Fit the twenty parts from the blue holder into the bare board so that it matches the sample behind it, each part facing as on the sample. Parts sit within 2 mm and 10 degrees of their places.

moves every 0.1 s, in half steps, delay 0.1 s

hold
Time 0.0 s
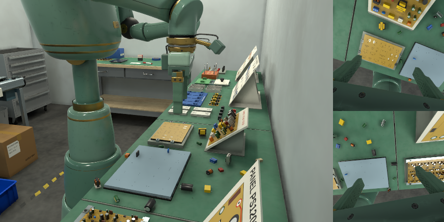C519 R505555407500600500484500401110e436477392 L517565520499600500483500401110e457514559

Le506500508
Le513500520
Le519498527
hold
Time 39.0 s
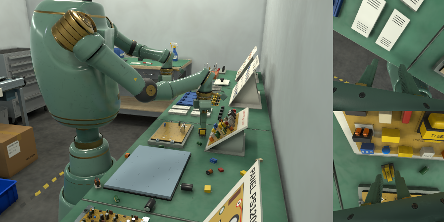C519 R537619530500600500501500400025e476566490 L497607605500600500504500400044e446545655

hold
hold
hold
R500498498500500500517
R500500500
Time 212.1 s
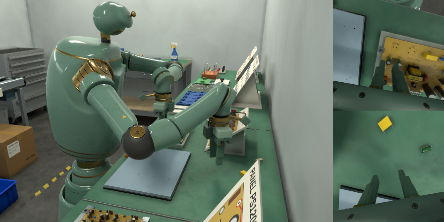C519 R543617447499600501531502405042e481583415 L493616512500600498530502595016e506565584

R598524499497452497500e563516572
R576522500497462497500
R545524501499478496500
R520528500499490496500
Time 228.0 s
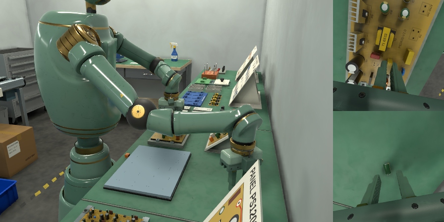C519 R549626421500600501594500533034e478570433 L501623541498600502404498528009e484564610

hold
R500500500500500500495 L500500502500500500515
R500502500 L500500502500500500506
R498504500
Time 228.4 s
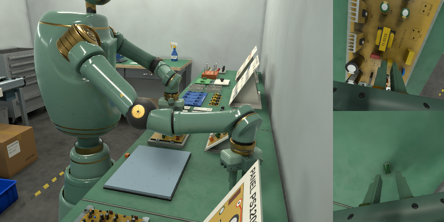C519 R549626421500600501594500533029e478570433 L501623541498600502404498528024e484564610

R498506500 L498496500
R498508500 L498490498
R500508500 L500486498
R500508500 L500486500
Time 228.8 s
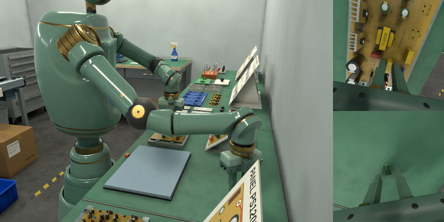C519 R549628421500600501594500534029e478570433 L501622541499600502404498527015e485563610

R500508500 L498488500
R498508500 L498488500
R498510500 L500488500
R498510500 L500488500
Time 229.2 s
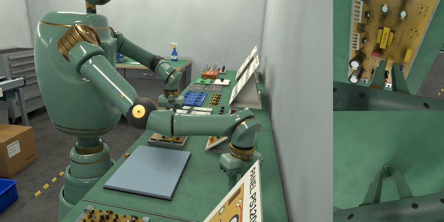C519 R549630421500600501594500533029e478570434 L501619541499600502404498528015e486561610

hold
R500500500
hold
hold
R498498500498500500480
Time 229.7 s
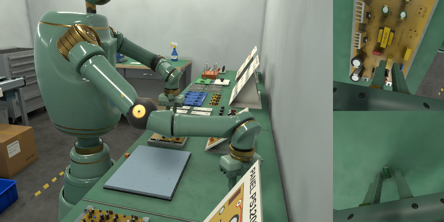C519 R549631421500600501594500533029e478570434 L501619541499600502404498528015e486561610

hold
R500500500500500500500
R500500500
L500498500
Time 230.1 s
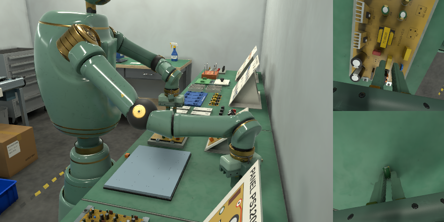C519 R549630421500600500594500533012e478570434 L501619541498600502404498528015e486561610

R498498500500500500497
R498498500500500500497
R500498500500500500497
R500500500500500500497
R500500500500500500497
R498498500500500500497 L498498500500500500510
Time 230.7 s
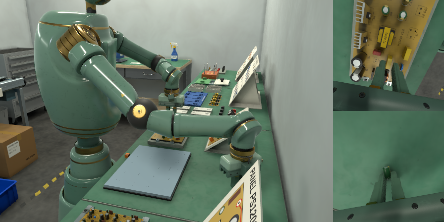C519 R549630421499600500594500533012e478570434 L502619541499600502404498528015e486561610

R498490500500500500497 L498494500
R497482505502500500497 L500490498498496500500
R487470523506502499497 L500484490492482500500
R473464547512506499497 L498478480486466501500
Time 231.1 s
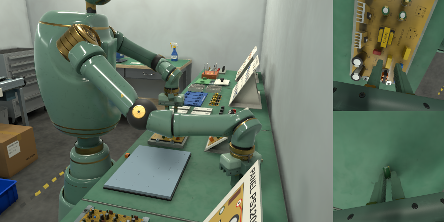C519 R549628422500600501594500533012e476571433 L502617541498600500403498525025e486560611

R453468578521508502497 L497478468478442503500e491510508
R439476605529510504497 L497480456471422506500e486520509
R430480621534512505497 L497482449466412513500e482526510
R427480626536512507497 L499480447463408520500e479526509
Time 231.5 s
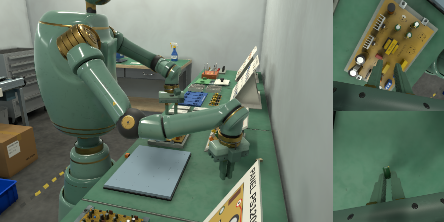C519 R539622439500599517596495527012e465581435 L501613533499599483402496480025e484563613

R427480626537512509497 L499480447463408526500e477530507
R425478629537510509497 L497480447464410530500
R425478629537510509497e445532510 L497480447463414537500
R423476629539510510497e445532520 L497478447462416541500
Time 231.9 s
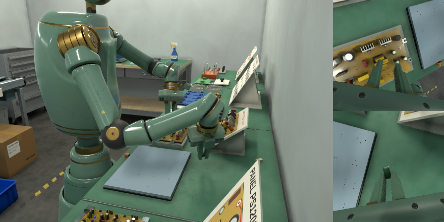C519 R524617465499592540598494517012e453589436 L501609522500591458438467429025e479569613

R425476629539510510497e445534530 L497478447461420547500
R427476626537510510497e445534538 L497478449462424551500
R434478612533510511497e448532544 L499482457467438546500
R443480596529508510497e454526545 L499486465475454538500
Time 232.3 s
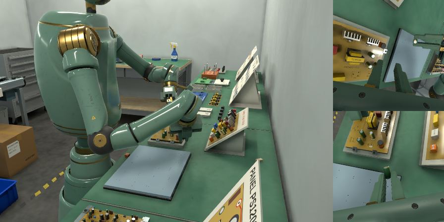C519 R509612490498579562600497508012e442595443 L501605511501577436499436423025e473577612

R461486566520504506497 L499494476485472524500
R479492535511502504497 L499500484492488510500
R493496514506500501497 L498504490497496503500
R497498505502500502497 L499504494
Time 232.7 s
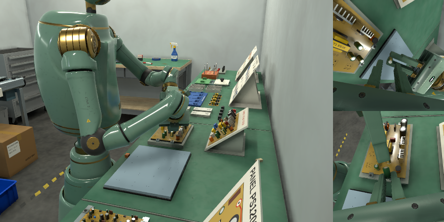C519 R502610502497571571600500504012e438598448 L501604507501571429522431431025e471580610

R498500500500500500497 L500502498
R500500500500500500497
R500500500502500500497
R500498500500500500497
